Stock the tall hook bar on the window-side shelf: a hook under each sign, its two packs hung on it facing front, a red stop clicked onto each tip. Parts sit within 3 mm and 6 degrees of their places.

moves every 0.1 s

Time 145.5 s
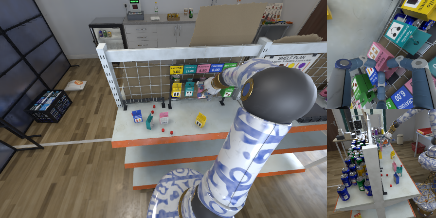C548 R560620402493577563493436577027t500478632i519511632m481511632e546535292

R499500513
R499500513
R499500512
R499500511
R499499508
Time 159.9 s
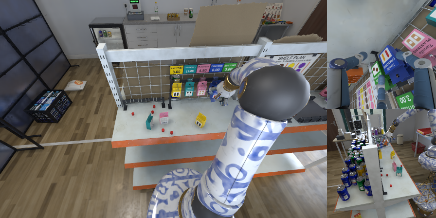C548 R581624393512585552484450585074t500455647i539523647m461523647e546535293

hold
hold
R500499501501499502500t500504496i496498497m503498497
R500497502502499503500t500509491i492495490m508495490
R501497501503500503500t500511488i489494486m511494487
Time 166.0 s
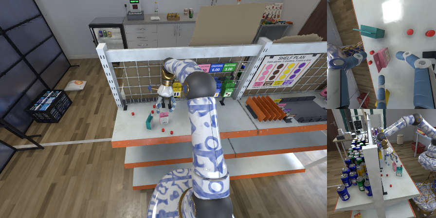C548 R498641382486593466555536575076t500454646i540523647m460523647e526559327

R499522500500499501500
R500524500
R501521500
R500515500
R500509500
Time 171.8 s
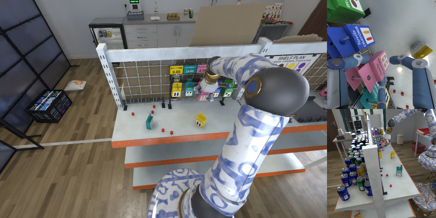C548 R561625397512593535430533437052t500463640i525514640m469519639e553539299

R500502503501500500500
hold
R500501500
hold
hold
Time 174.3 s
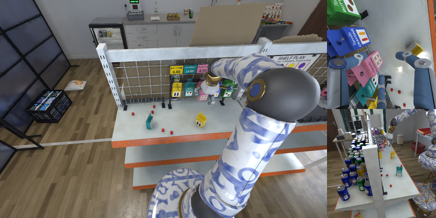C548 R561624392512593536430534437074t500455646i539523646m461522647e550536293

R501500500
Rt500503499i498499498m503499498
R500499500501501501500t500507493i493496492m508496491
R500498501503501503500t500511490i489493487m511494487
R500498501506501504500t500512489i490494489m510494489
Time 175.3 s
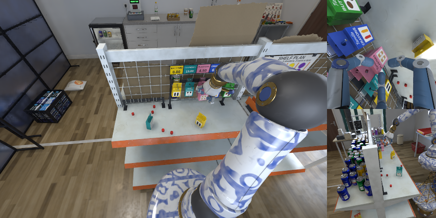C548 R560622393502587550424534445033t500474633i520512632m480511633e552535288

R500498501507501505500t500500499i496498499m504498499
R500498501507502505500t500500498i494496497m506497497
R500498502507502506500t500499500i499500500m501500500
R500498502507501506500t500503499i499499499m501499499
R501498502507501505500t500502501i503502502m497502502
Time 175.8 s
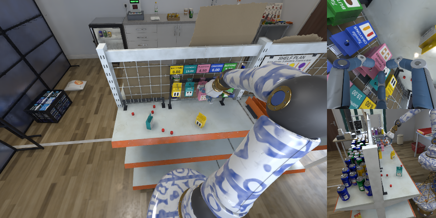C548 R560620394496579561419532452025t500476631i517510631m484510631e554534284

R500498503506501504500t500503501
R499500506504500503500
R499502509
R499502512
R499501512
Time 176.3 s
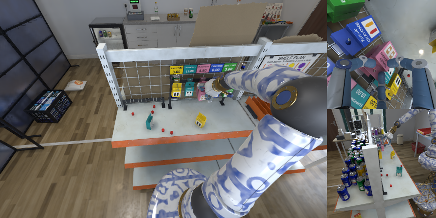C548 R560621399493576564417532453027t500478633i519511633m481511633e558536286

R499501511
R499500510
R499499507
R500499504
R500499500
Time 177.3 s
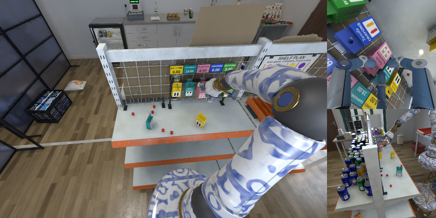C548 R560619396493576565417532454027t500478633i519511633m481511633e557535284

R501498494
R500499498
hold
hold
hold
R494501494498504501500t500497500i502501500m498501500
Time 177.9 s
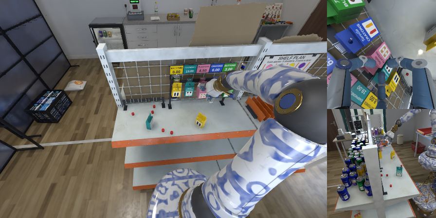C548 R560619395493577564417531454028t500478633i519511633m481511633e556534282

R485503486494509503500t500492500i507504500m493504500
R472504476490515505500t500488503i511506504m488506504
R462506468487520506500t500487508i514508511m485508511
R454507466485524507500t500485513i512507511m488507511
R450508469483527506500i511506509m490506509
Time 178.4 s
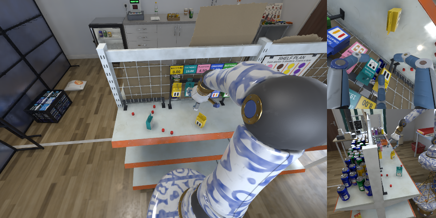C548 R541622380504588546403514481066t500459644i536521644m464521644e539530278

R447510478483530504500t500494505
R445510488484532502500t500498501
R442510494485534500500
R439511495485535499500t500498500
R437512495486535496500
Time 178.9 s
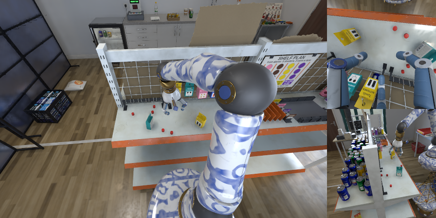C548 R510628372521597511409515540076t500455647i540523647m460523647e535535296

R437513495488534493500
R438513495489534490500
R439513495490534489500
R445515498492530489500
R455517500493525491500
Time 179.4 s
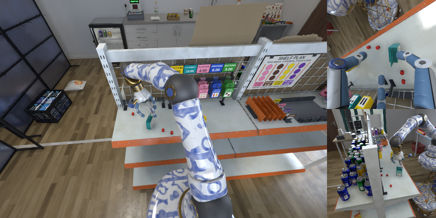C548 R478635369535590475453540579076t500454647i540523647m460523647e512558324

R472515502495516494500
R487512504498507498500
R496507503500502500500
hold
hold
hold
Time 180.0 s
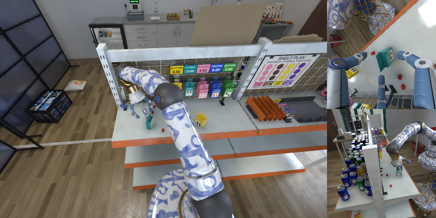C548 R473639370536588469463544582076t500454647i540523647m460523647e503570329

hold
R500504501
R500510501
R500517501500500501500e503506505
R500522501500499501500e504508506
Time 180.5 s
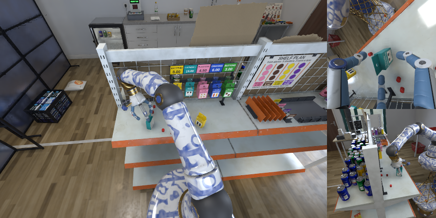C548 R473645370535588469462544582076t500454647i540523647m460523647e503571330

R500524501
R499523500
R500516500
R500509500
hold
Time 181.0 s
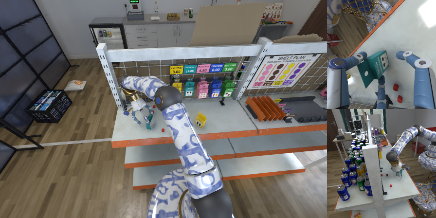C548 R472654370535588469462544581076t500454647i540523647m460523647e503575332

R500501500
hold
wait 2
R500501500t500505496i495497496m504497496
R500502499i491495490
Rt500505496i495498496m505497495
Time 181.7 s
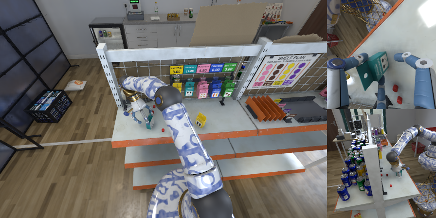C548 R472655370535588469462544581065t500459643i533519640m464520643e503575333

Rt500505494i496498495m505498494
Rt500505497i499499500m502499500
Rt500504501i495497499m504497501
Rt500505502i493496498m507494500
R500499500i493496498m509494499
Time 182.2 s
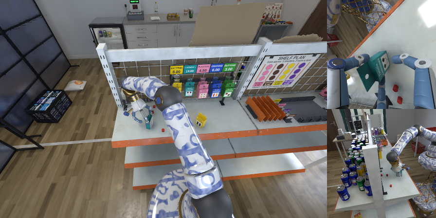C548 R472654370535588469462544581056t500461643i527516638m468520642e503575333

R500495500t500507498i495497497m508494497
R502489500500499501500t500507497
R508482501500494502500m505492496
R517477503501487504500
R531477505501476507500t500504498i502501500m501493498
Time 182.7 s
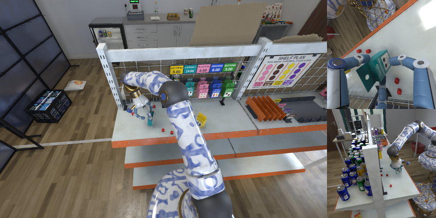C548 R478646371535590475448541575052t500462641i524514636m470521641e507568330

R544480506501467509500t500502499i503502501m500494499
R549482507502462509500i504502501m499495500
R550482507503460508500t500503499i502501500m501495499
R551482507503460505500t500506498i498499499m506493498e543466468
R552483507503460502500i496498498e538471465
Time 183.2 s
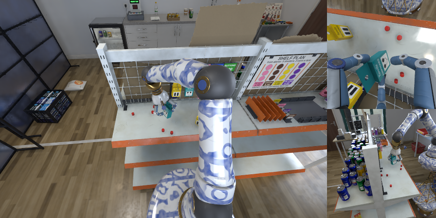C548 R505637377529596505406528519054t500462641i526515636m467519641e530547316

R551483507504459500500t500507496i496498497m508492495e531474461
R550483507505459498500
R551483507505460495500t500506497i500500499m506493496
R550484508506461492500t500504499i502501501m503494499
R545486509506464492500t500503499i504502501m501495499
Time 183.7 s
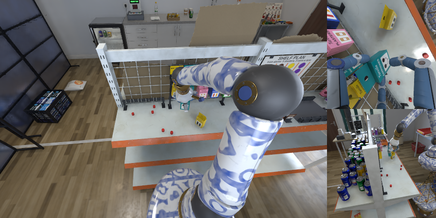C548 R532628382521591534420537452052t500462640i524514634m469519639e543535293

R539488511505469493500t500503499i504502501m500496499
R525491512504480495500t500502499i503502501m500497499
R512495510503491497500i503502501m501498499
R504498505501497498500
hold
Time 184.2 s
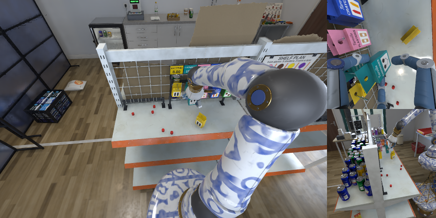C548 R542624387517588544438544435057t500462639i529517635m467520639e546533287

R500500500t500501500
Rm501498500
hold
Rm502498500
Rt500503499i499499500m503497499
Rt500504499i498499500m504496499
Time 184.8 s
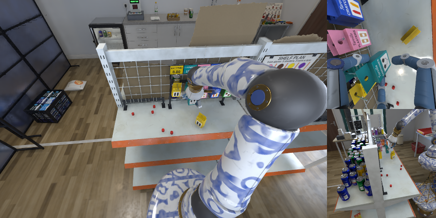C548 R542625387517588544438544435057t500462639i528516635m467520640e546533287

Rt500505498i497498499m505496498
hold
R500500501500500501500m505495498
R500501504501500503500
R500502509502501504500t500503499m503495498
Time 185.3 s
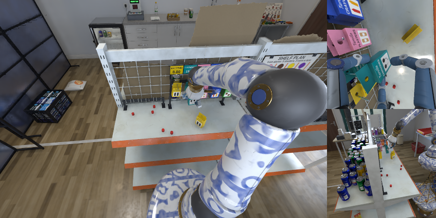C548 R542625388515588545436543436054t500463639i526515635m468520639e547533288

R501503513502502506500i501501500
R501503515502502507500t500502500m502496499
R501503513501501505500i502501501m501497500
R500501512
R499500510501500501500t500502499
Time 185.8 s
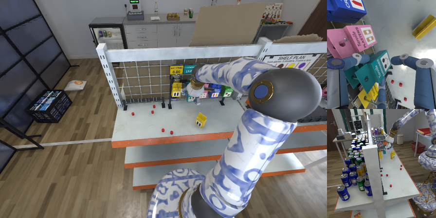C548 R542626395509588546432539438056t500462639i528516635m467520639e552536293

R499501508i501501500m501497499
R500501505
R500502502i501501500
Rm501498499
hold
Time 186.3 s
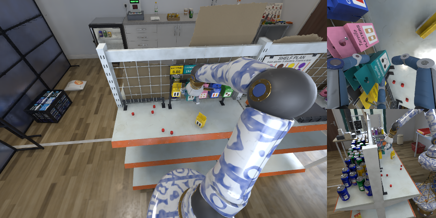C548 R542627397508588546431539439057t500462639i529517635m467520639e552538296

Rt500501500
hold
hold
Rm501499500
Rt500501500m500500501
Rt500499501i501501501m499501501
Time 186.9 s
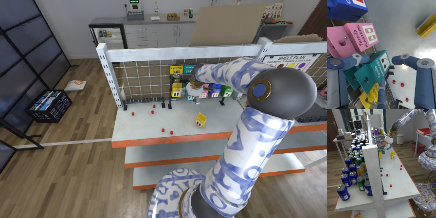C548 R541627397508588546431539439058t500462639i529517635m466520639e552537296

Ri502501502m498501502
Rt500498503i503501504m498501503
Rt500498503i503502504m497501504
Rt500493506i508505509m494503505
Rm496502505
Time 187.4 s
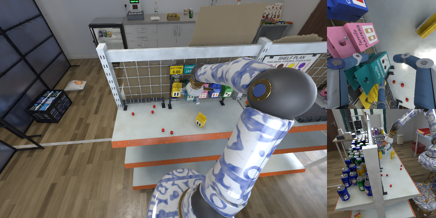C548 R541627397508588546431539439068t500458644i534520642m462522644e552537296

Ri505503505m499501503
Rt500500501
Rm501499500
hold
R499500500
R498500498
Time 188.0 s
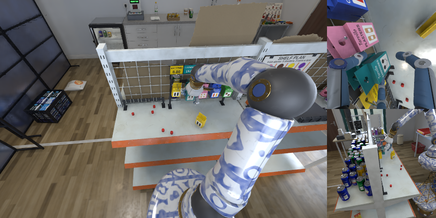C548 R541627397508588546431539439075t500454647i539523647m460523647e552537296

R498499494
R499497490
R500495487
R501494487
R501494490
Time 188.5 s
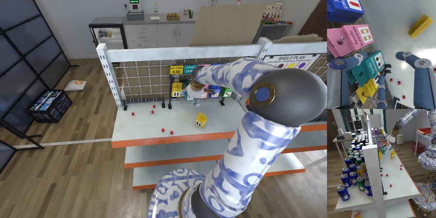C548 R541625391509588547431539439075t500454647i539523647m460523647e550535290

hold
R500500499499500500500
hold
hold
R500499501501501501500t500506495i495497495m505497496
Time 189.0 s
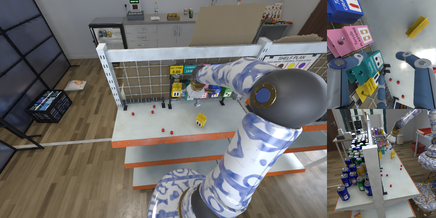C548 R541624391508588546431539439075t500455647i539523646m461523647e549534289

R500498501502501503500t500510491i490494489m510494489
R500497501503501504500t500512488i489493487m511494487
R500497501504501504500t500512490i491494491m510495490
R500497501505502504500i491495496m509495496
R500496502505502505500t500504498i492496499m508495499
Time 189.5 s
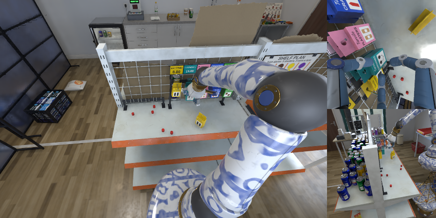C548 R541623391504585552427538444038t500472633i523513633m477514633e549533286

R500497502504502505500t500502500i495497500m505497500
R500497502504502505500t500504500i497498500m503498500
R499497501504501505500t500506500
R499497501504501505500t500500499i496498498m504498498
R500497501504502505500t500501500i500500499m501500500
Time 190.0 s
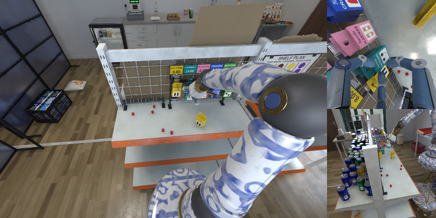C548 R540621392497581559421534449028t500476632i518510632m482511632e550533284

R500497502504502505500t500501500i501500500
R500497502504501505500
R500498502504501504500m499500500
R499500505503501503500t500501500
R498501508502501502500
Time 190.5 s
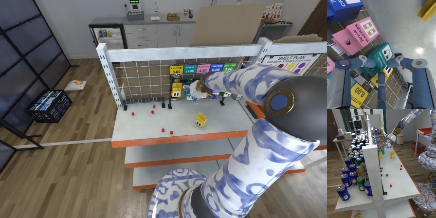C548 R540620395493577564418532453028t500478633i519511632m481511633e552533283

R499502511
R499501511
R499500511
R499500510
R499500507
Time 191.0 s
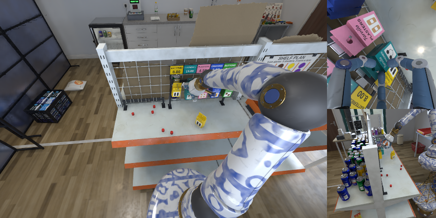C548 R539621400493576564417531453028t500478633i519511632m481511633e553535288

R500500504
R501499500
R500499496
R501497490
R502494484
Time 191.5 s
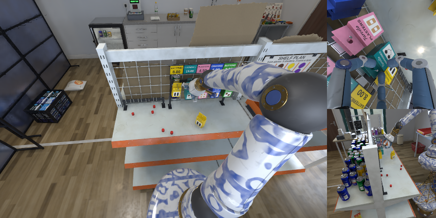C548 R540620398493576564417532454028t500478633i519511632m481511633e553534287

R502494484
R501496487
R500498493
hold
hold
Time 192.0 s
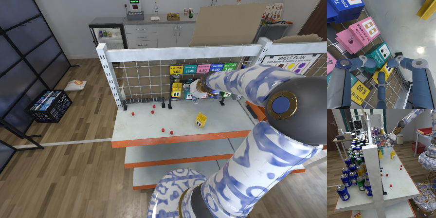C548 R540618393493576564417532454028t500478633i519511632m481511633e551532281

hold
hold
R503504494497505499500t500494500i505503500m495503500
R506508487492511498500t500489501i510506501m490506501
R508513477487520497500t500487506i513508508m486508508
R513519468483528495500t500486512i514508513m486508513
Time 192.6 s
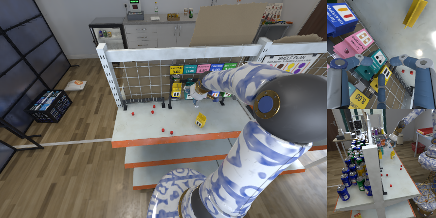C548 R543622387505583555411529465048t500468635i528516635m472516635e544531281

R516521463482533491500t500488511i509506510m490505510
R518522463483535489500t500492507i507504506m493504506
R516523469486531488500e506509528
R513524478489525489500
R508519490494516492500t500498500
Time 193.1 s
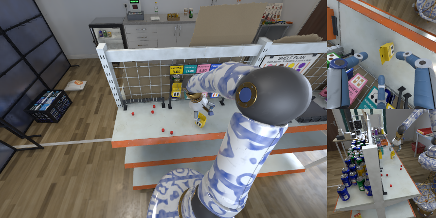C548 R552635369542589518409541508075t500456647i540523646m460523646e543534292

R502513498497508496500
R500507500
hold
hold
hold
hold
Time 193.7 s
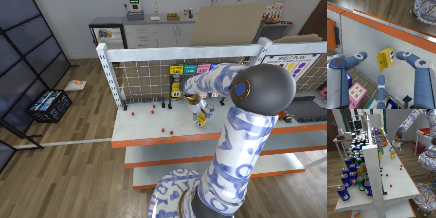C548 R553639368546588512411544514076t500454647i540523646m460523646e544536297

R499504500
R499510500
R498517501499501500500
R498523501
R499525500500501501500
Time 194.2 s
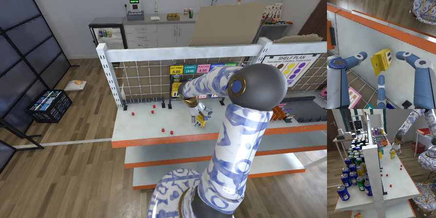C548 R552646368546588511411544514076t500454647i540523646m460523646e545539302

R500523499
R500516500
R500509500
hold
hold
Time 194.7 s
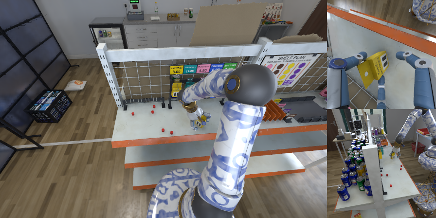C548 R552654368545589511411543514076t500454647i540523646m460523646e546542307

hold
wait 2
R500501501t500505496i496498497m505497496
R500502501m509495491
R500502500t500505495i495497495m505497495
Rt500505495i495497494m503498495
